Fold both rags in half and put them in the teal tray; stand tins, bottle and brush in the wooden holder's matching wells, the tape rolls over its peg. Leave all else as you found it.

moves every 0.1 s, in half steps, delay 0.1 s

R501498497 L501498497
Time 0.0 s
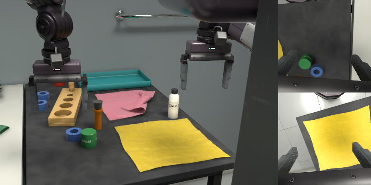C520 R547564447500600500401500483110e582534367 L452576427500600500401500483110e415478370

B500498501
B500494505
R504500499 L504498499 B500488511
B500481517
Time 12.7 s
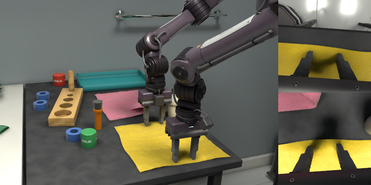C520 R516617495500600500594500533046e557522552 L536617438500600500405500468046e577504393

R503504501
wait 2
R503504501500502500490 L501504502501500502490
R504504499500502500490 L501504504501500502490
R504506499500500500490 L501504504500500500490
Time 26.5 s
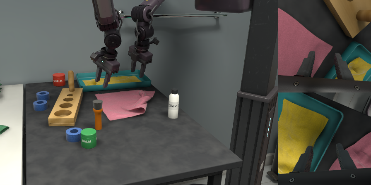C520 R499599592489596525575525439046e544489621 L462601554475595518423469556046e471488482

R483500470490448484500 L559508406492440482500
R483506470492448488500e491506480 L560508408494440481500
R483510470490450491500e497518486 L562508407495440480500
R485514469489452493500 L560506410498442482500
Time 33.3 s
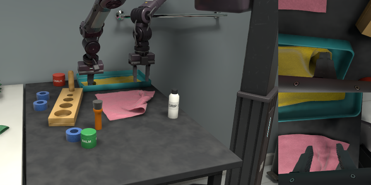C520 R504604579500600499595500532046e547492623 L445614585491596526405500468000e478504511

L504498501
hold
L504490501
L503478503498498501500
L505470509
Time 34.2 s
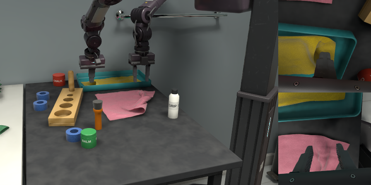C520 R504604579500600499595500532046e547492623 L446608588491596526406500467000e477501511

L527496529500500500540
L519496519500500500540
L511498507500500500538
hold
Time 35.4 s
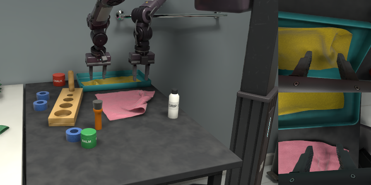C520 R503604587495600505594503533046e548490626 L453607595491596526406500467036e479502515

R487498593517498520500 L523500511500500500464
R487500593519498519464 L523500513e507500521
R488508582516498516500e524504528 L519504513
R491522568510498511500e524520521 L514508510
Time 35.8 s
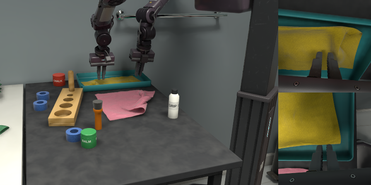C520 R500604604483597516593511534003e552488632 L456608598491596526405500467010e479502517

R495534548506500506500e515526508 L511514507
R495538529503500503500e509534497 L508518506
R498534513e509536495 L504518501
R499526504e506530494 L503516497
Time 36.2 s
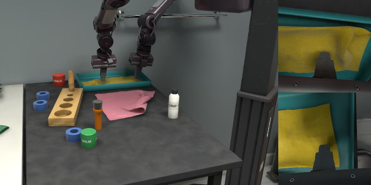C520 R498612614479596520593513535000e556493635 L458611600491596526405500467000e481504520

R502516499 L494512494
R502508499 L489506491
L481502487
L478500484
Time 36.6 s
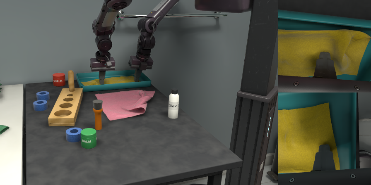C520 R498615614478596520593513535000e557497634 L456614599491596526405500467000e482505521

L475498483
L476498485
L476498485
L476498485
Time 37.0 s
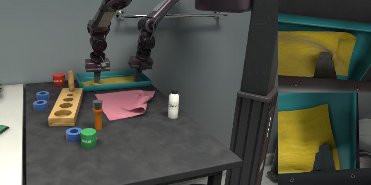C520 R498615614478596520593513535000e557497634 L449614595491596526405500467000e482505520

L476496485
L478496484
L478498484
L478498484
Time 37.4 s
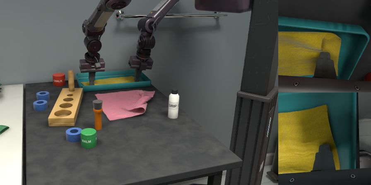C520 R498615614478596520593513535000e557497634 L444614592491596526406500467000e482505520

L478498486
L480496486
L490496491
hold
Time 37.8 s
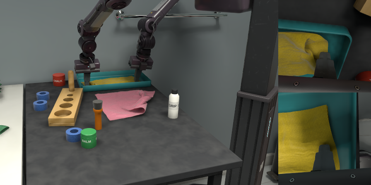C520 R498615614478596520593513535000e557497634 L439614590491596526406500467000e482505520

hold
L507484502
L508470506
L513466513
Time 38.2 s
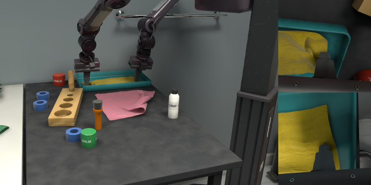C520 R498615614478596520593513535000e557497634 L440611591491596526405500467000e480504518

L519470519500500500540
L521480525500500500540
L519490525501500502540
L513496514500500500540
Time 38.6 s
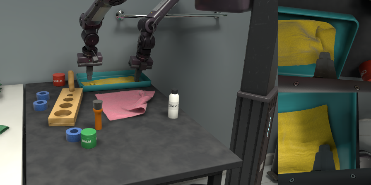C520 R498615614478596520593513535000e557497634 L443607596490596526406500467009e480502520

L508498504500500500535
hold
hold
hold
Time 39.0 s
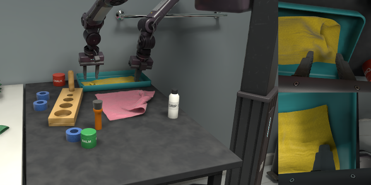C520 R498615614478596520593513535000e557497634 L444607596491596526406500467044e481502520

hold
L502510499
L500524500
L500528500497500499500
L502524499
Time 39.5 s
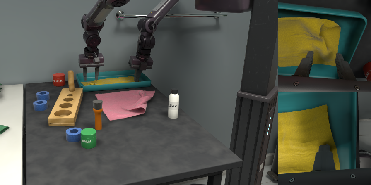C520 R498615614478596520593513535000e557497634 L443610597491596526406500467044e482504522

L503514501
L503508497501500502486
L503502495
L503500495500500500471
